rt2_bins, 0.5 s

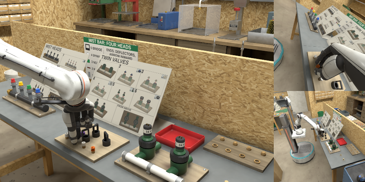R 517 -333 39, 1 2 -100, 50 86 2, 17, tips 22 47 176, 34 85 178, 9 86 178, -14 57 94, -30 56 84. Base. Camera 95 -1225 581, 59 73 -35, 77 -63 0

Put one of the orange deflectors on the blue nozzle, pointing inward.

0 128 128 128 128 128 128 250 128 133 128 128 121 128 128 122 128 128 128 128 128 128 128 128 128 128
